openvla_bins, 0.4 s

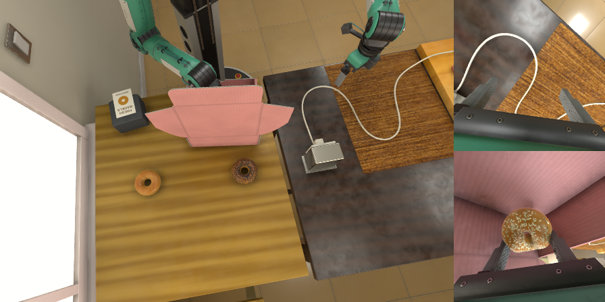R 32 -105 888, 53 62 58, 64 -74 21, 68. L 437 -273 862, 5 31 95, 81 -57 14, 110. Base. Camera 1782, -5 -31 -95

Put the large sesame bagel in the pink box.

137 142 165 128 128 128 157 128 128 128 128 128 128 255 128 128 128
